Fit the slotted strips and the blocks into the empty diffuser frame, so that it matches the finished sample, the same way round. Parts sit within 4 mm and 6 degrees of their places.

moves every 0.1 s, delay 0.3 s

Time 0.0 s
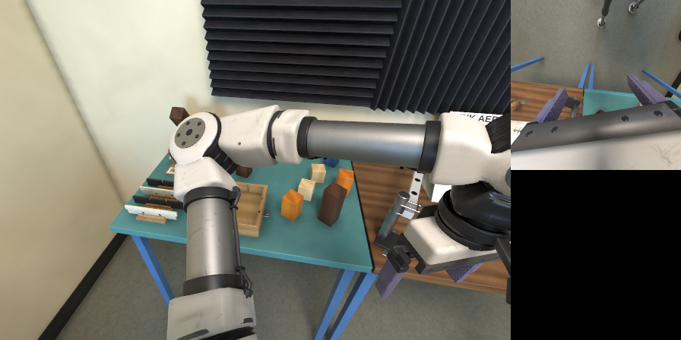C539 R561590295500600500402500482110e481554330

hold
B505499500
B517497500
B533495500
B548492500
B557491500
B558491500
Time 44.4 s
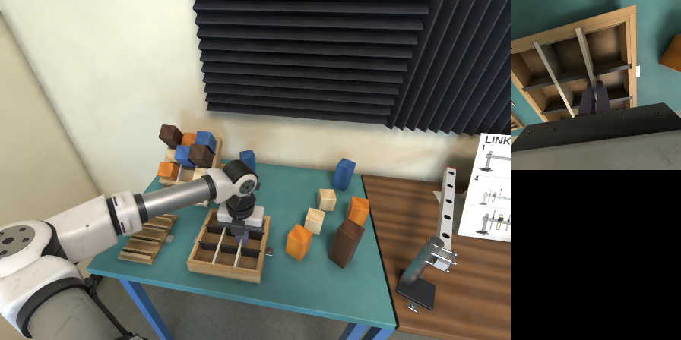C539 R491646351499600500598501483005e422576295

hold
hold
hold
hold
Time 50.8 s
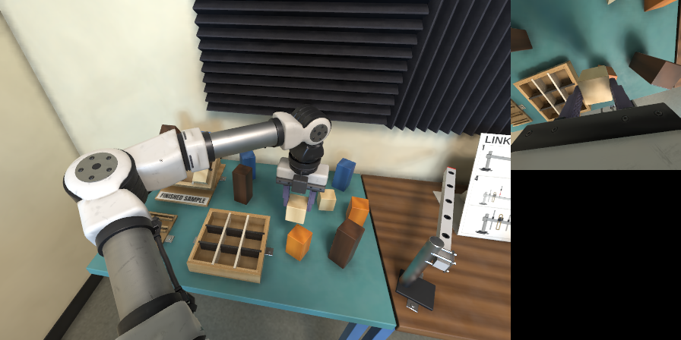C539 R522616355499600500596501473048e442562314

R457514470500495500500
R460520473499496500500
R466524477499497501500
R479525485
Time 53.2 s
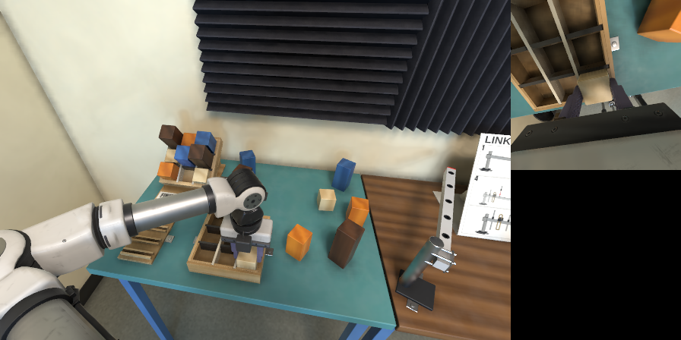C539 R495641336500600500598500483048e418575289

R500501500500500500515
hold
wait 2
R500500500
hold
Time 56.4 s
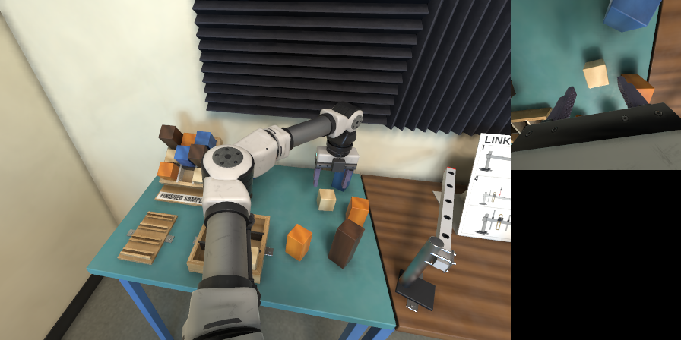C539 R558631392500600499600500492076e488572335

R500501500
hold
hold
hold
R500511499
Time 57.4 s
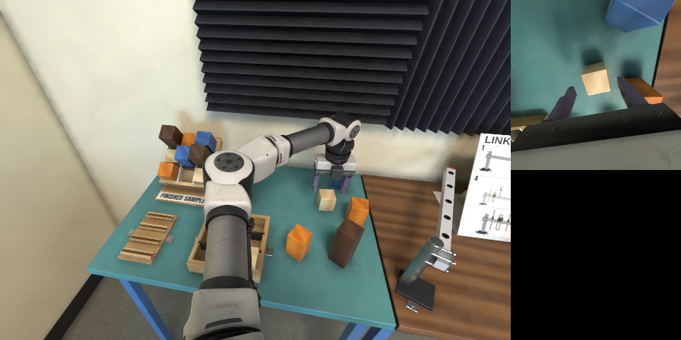C539 R558638392500600500600500492076e488574335

R500502500501500500460
R500500500500500500460
R500500500500500500490
R500500500500500500490
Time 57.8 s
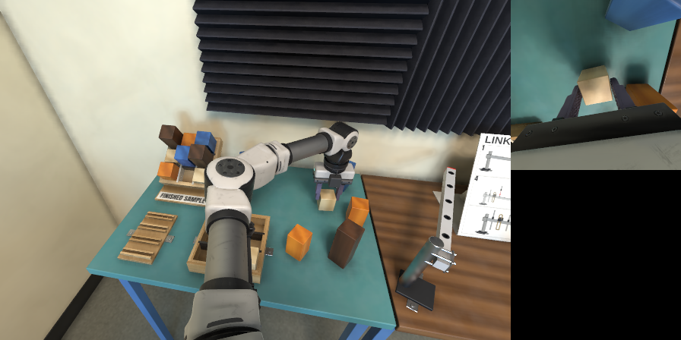C539 R558644392500600500600500492049e488578335

R500500500500500500490
hold
hold
hold
hold
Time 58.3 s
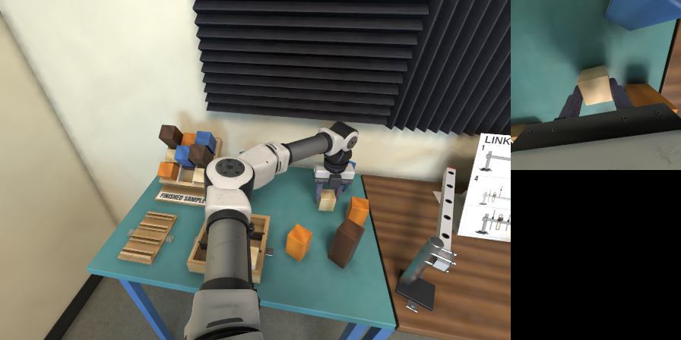C539 R558644392500600500600500492048e488578335

R497489499
R493478497e491493499
R479470492e475488496
R465471485500501500500
R452476481500502500500
R447482478499502500500
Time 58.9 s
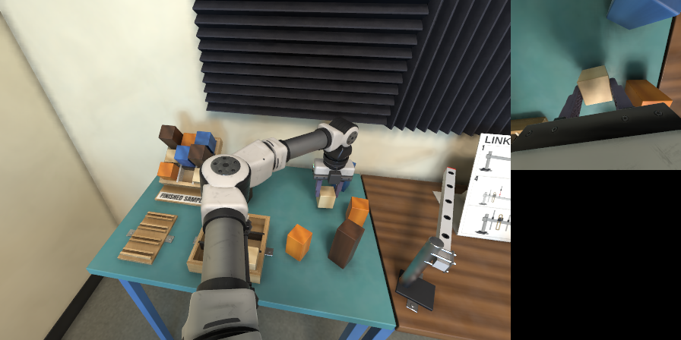C539 R555637390500600500600500492048e484576334

R445490477
R444494476499502500500
R444496476
R443496476499502501500
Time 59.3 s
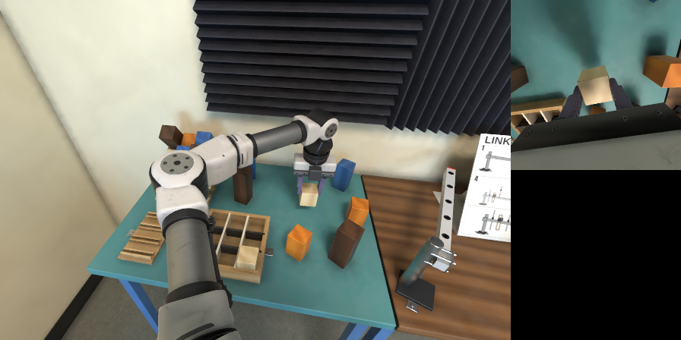C539 R538630383500600501599500490048e468571330

R444497477499502501500
R444497477
R444497477499502500500
R443497477499502500500
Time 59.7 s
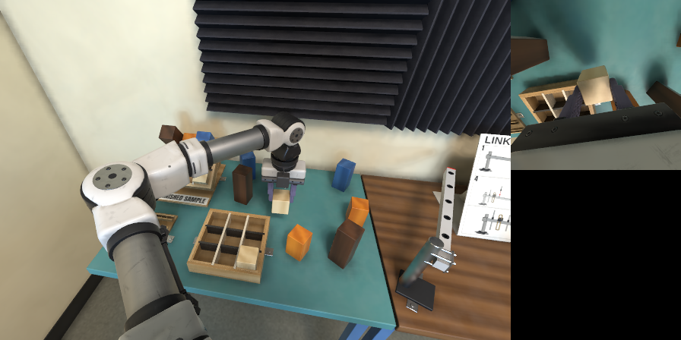C539 R516628374500600500599500488048e447569319

R444498477500502500500e463503457
R444499477500502500500
R446500477
R450503479499501501500
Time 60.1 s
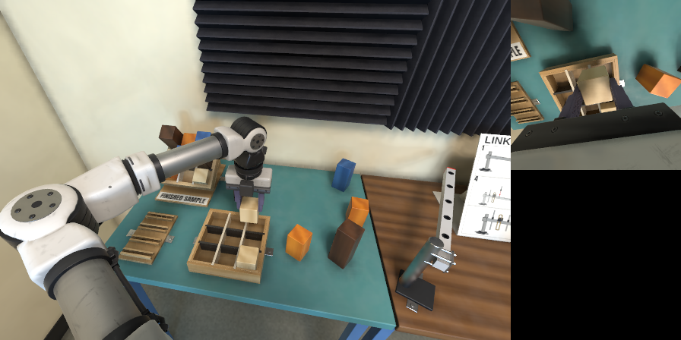C539 R490627364500600500599500485048e426568300

R465510485
R481516493
R494512498
hold
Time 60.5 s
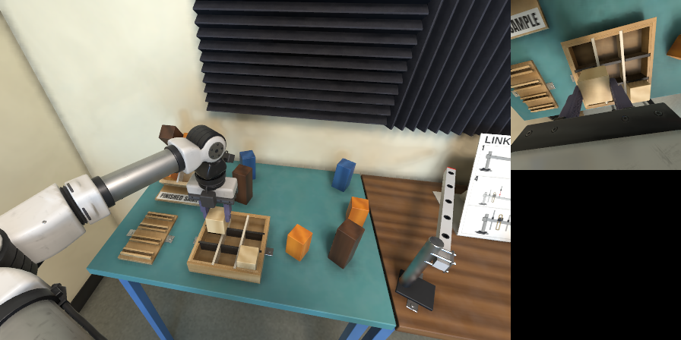C539 R472628356499600500599501483048e418569287

R500500500
hold
hold
R500500500
hold
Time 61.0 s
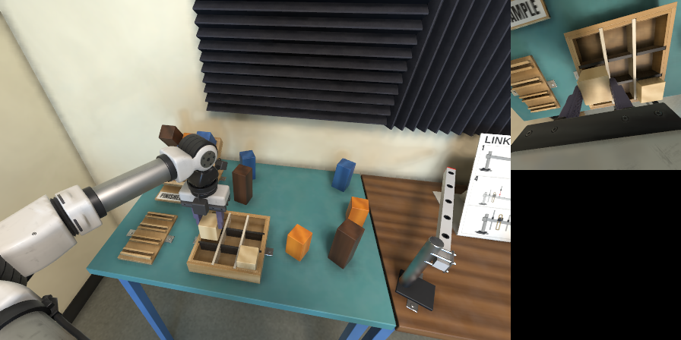C539 R469631355499600500599501483048e416571283

hold
R500503500
R500506500500500499500
R500509500
R500511500
R500515500
R500518500
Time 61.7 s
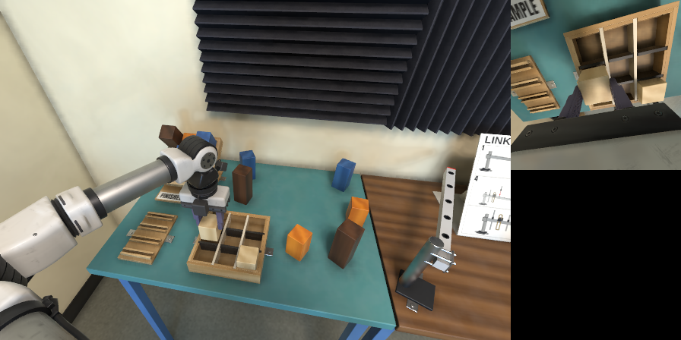C539 R469633355500600500599500483048e415572283

R500516500
R500513499
R500507499
R500503500
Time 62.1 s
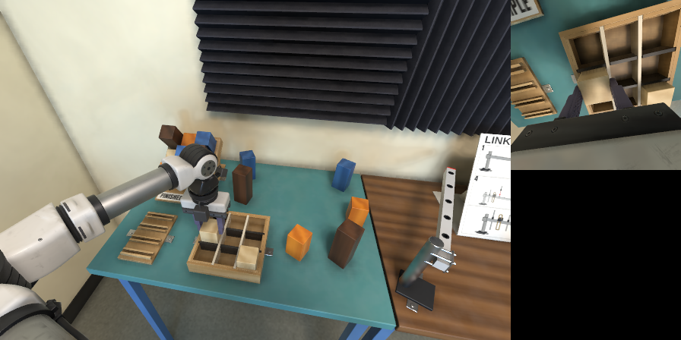C539 R469639355500600499599500483048e415575283

hold
hold
R500501500500500500515
hold
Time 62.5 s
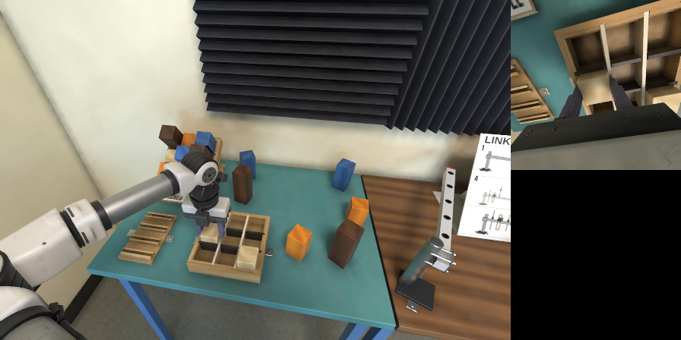C539 R469642355500600500599500483048e415576283

hold
hold
hold
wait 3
R500490501
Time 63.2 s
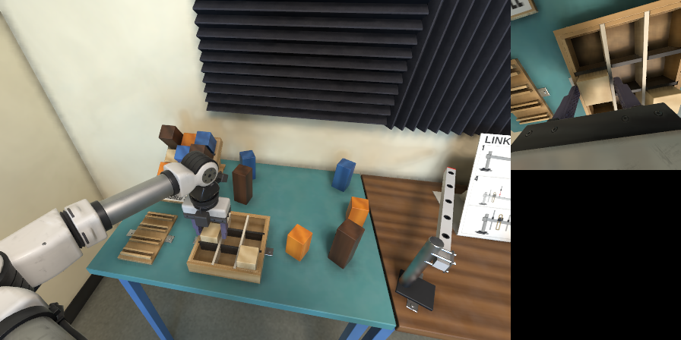C539 R469642355500600500599500483063e415576283

R502481500500501500513
R513473499500503500500
R527474496500505500500
R541477496500509500500
R548483495500512500500e515494526
R552487495500514500500
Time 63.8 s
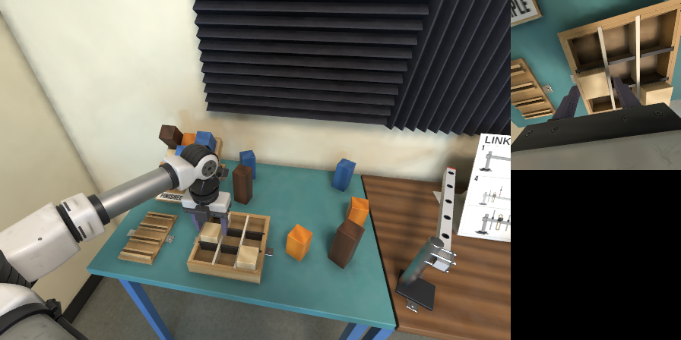C539 R471636355500600500598500481067e416573283

R552489494500515500500
R553489494500515500500
R553490494500514500500
R553491494500514500500
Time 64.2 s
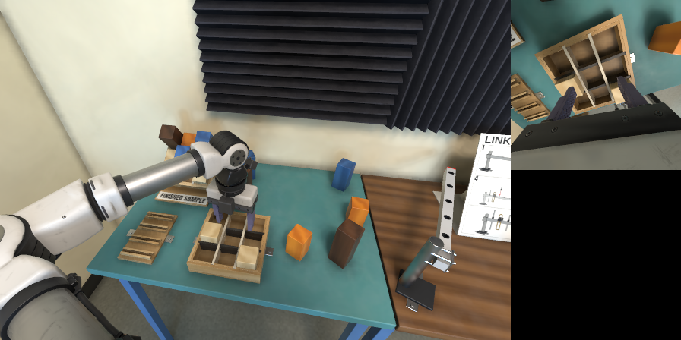C539 R492627353500600500593500465076e424568296

R552492495500514500500
R550494495500512499500
R546497495500510499500
R531506496
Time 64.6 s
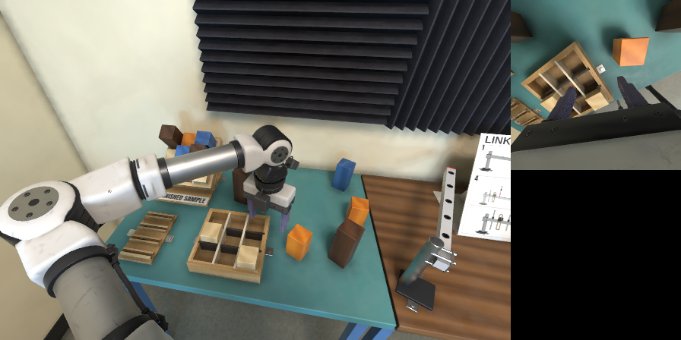C539 R510624351499600500586501449076e432566306

R516513498
R504512500
hold
hold
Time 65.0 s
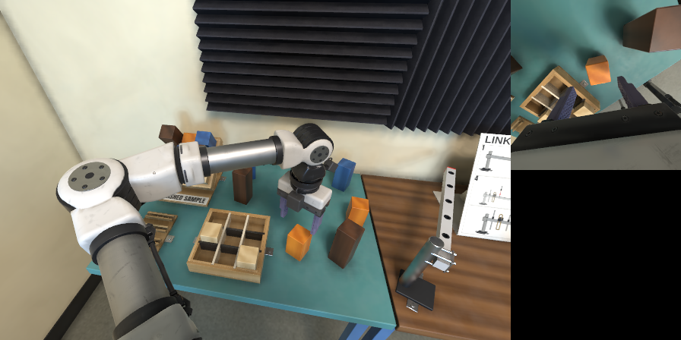C539 R528624349499600500578501437076e444566317

hold
hold
R500511500500501500500
R501522500
R501529500499501500500e500519503
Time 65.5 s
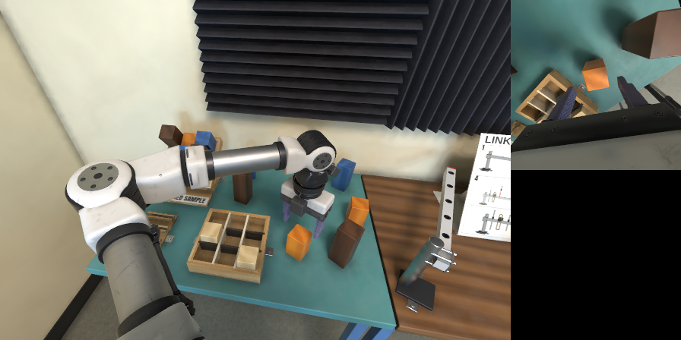C539 R529626349500600500578500437076e444567317

R500526500500501500460
R500518500500500500460
R500509500500500500460
hold
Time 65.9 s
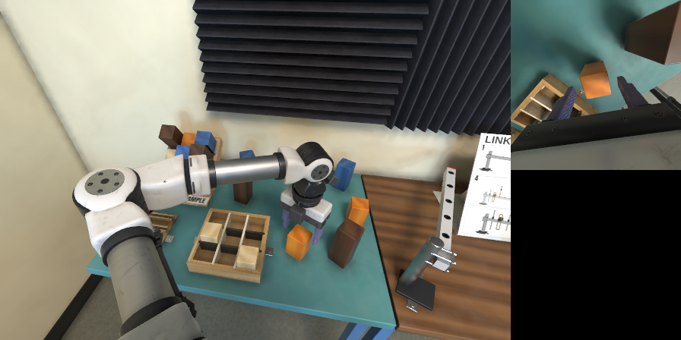C539 R529635349500600500577500436076e444572318

hold
R500500500500500500460
R500500500500500500460
R500500500500500500490
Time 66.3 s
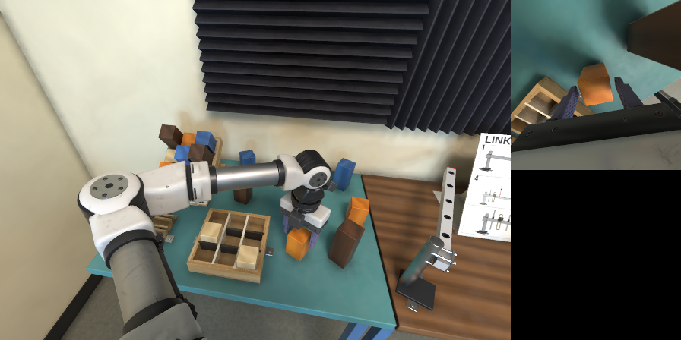C539 R529638349500600500577500436059e444573318

R500500500500500500490
R500500500500500500490
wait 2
R499491500500499500500
R497480501500498500500
R491467504500494500500
R482462507500489500500
R470466513500486500500
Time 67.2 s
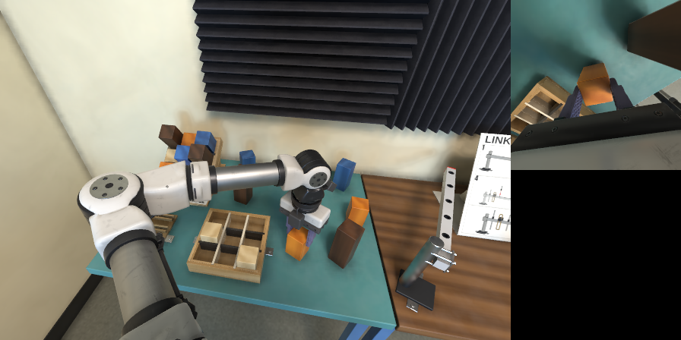C539 R529637349500600500577500437048e444573318

R461474517500484500500
R454485520500484500500
R451492520500484501500
R450498521500484501500
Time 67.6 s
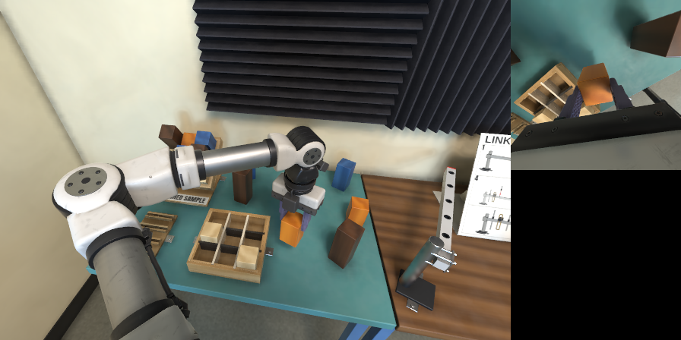C539 R522623352500600500585500447048e440566314

R451501521500484501500
R453504520500486500500
R457507518500489500500
R471512512
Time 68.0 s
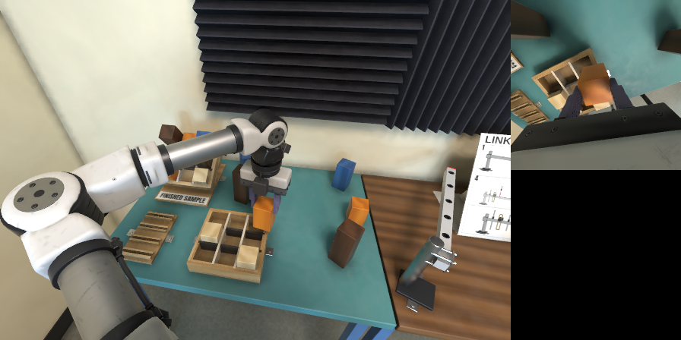C539 R504619360500600500594500467048e432564305

R486516505501498501500
R497512501
hold
hold
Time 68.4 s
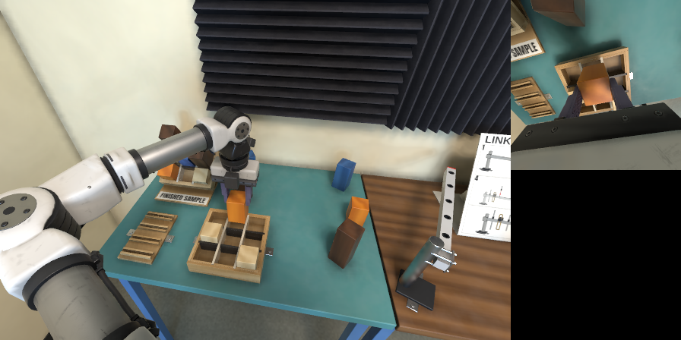C539 R487622366500600499598500482048e426566299

hold
hold
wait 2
R501503500
R501507499499500499500
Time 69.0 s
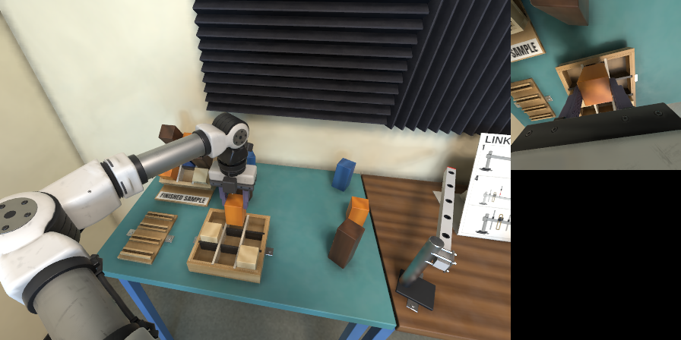C539 R486625367499600500598501482048e426567299

R501510499e499510501
R500512500
R500515500
R500517500
R500516500
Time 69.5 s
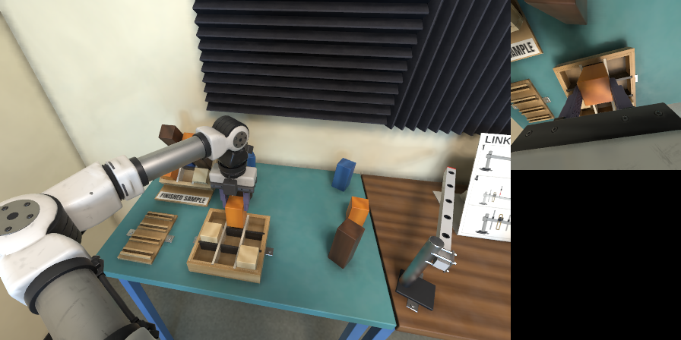C539 R486628366500600499598500482048e426570299

R500513500
R500508500
hold
hold
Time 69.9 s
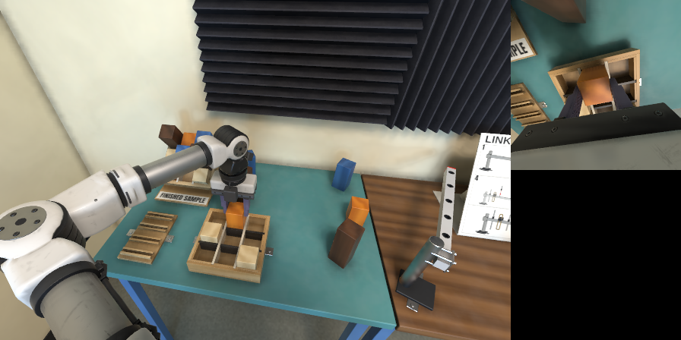C539 R486634366500600499598500482048e426573300

R500501500500500500515
hold
hold
hold
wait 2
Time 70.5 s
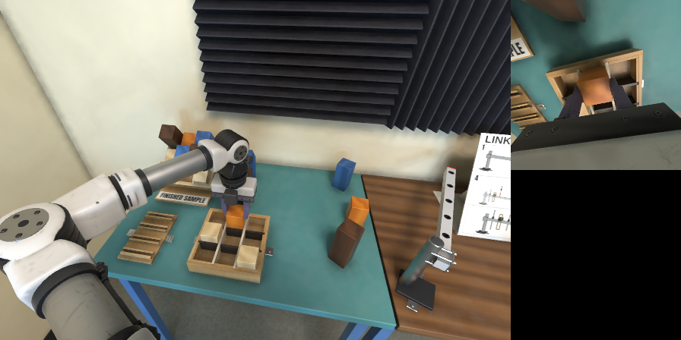C539 R486635367500600500598500482048e426573300

hold
hold
R500488500
R502477500500500500513
R515468502
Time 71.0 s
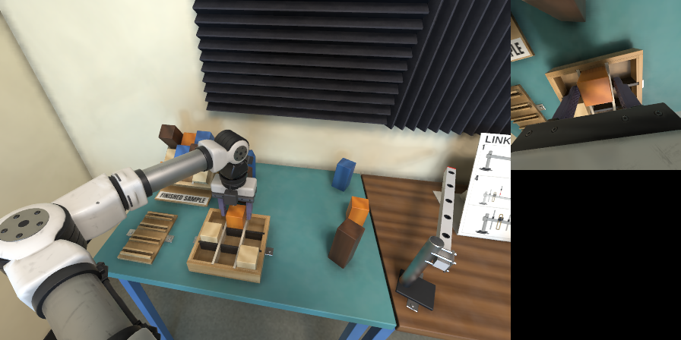C539 R486636366500600499598500482063e426573300

R531469503
R547475505500502500500
R555483506
R559490506500502500500
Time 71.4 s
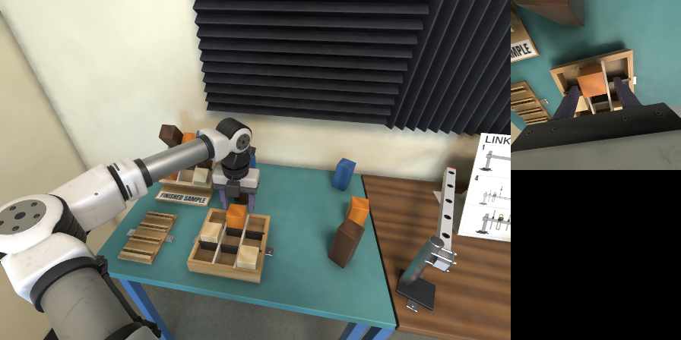C539 R490626367500600500598500482064e427569301

R560493506500502500500
R560495506500503500500
R560496506
R560496506500502500500
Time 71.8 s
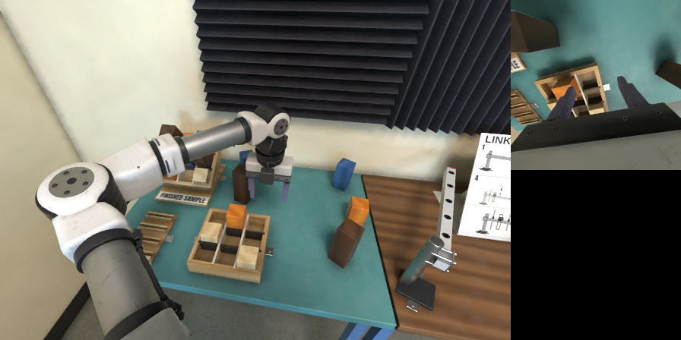C539 R515620369500600499598500479076e443564315

R560496506501502500500e549501525
R560496506501503499500
R560497506501503499500
R560498507
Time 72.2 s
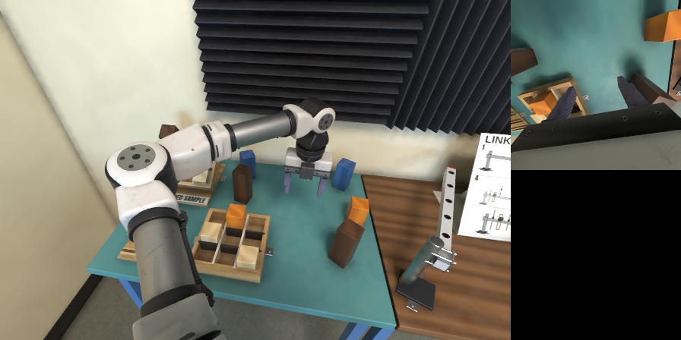C539 R539618372499600499597501476076e461563326

R560500507500502500500
R557507506500502500500
R551514506
R534520504501501499500
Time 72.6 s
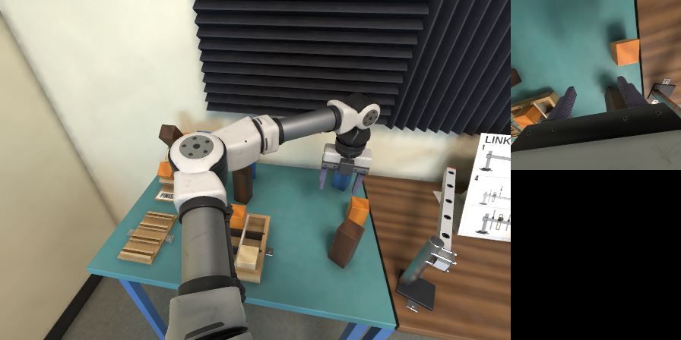C539 R563617374500600500596500473076e483563333

R516522502
R502516501
R500507500
hold
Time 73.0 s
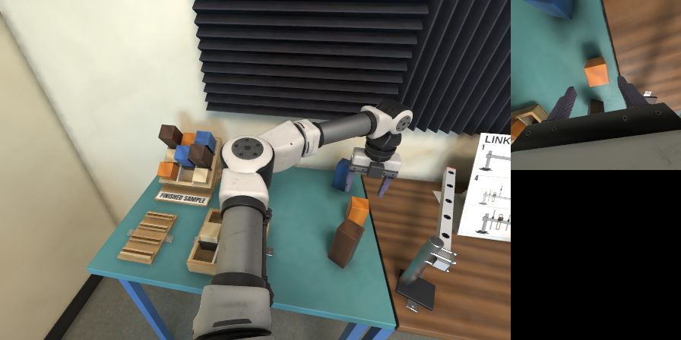C539 R577623376500600499596500472076e497566334

hold
hold
R500511500
R500522499
R500529499
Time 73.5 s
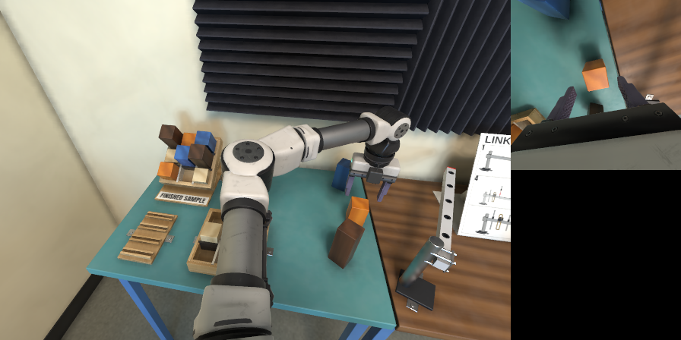C539 R578626376500600500596500472076e497568335

R500526499500501500460
R500517500500501500460
R501509499500500500460
R500503500
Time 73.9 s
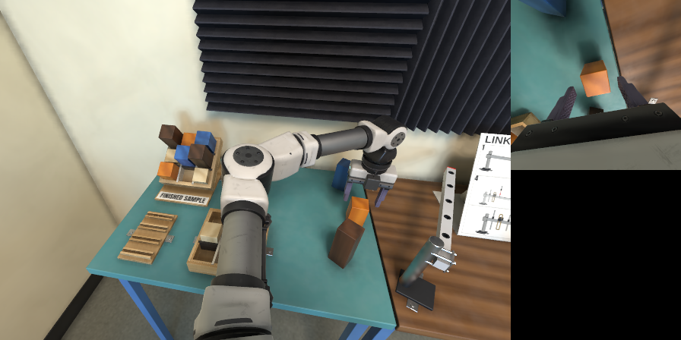C539 R578633376500600500596500472076e497571335

R500501500500500500460
R500500500500500500460
R500500500500500500490
R500500500500500500490
